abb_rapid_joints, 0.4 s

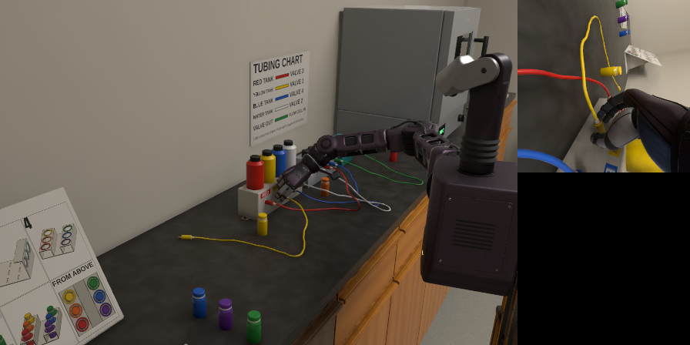R joints 92 78 -104 83 131 -39 -105, 534 -402 53, 58 -16 -80, 27 96 0, 24, tips 12 21 105, 20 58 105, 5 57 105, -8 34 55, -18 33 50. Torso joints 709. Base. Camera 158 953 653, 30 -89 -35, -95 -32 1
MoveAbsJ [91.7,78.4,-104.3,83.3,131.0,-38.7,-105.3], vmax, fine, tool0;
g_MoveTo 24.1;
Set_thumb [12.2,20.7,104.8];
Set_index [20.1,57.6,105.2];
Set_middle [5.2,57.2,104.9];
Set_ring [-8.4,33.7,55.2];
Set_little [-18.0,32.9,49.9];
Set_torso [709.5];
Set_base [0.0,0.0,0.0];

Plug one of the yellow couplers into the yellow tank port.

MoveAbsJ [91.6,78.4,-104.3,83.2,131.2,-38.7,-105.4], vmax, fine, tool0;
g_MoveTo 14.1;
Set_thumb [12.2,26.7,103.8];
Set_index [20.1,53.6,105.1];
Set_middle [5.2,53.2,104.9];
Set_ring [-8.4,34.1,54.9];
Set_little [-17.8,32.9,50.0];
Set_base [-0.1,-0.1,0.0];
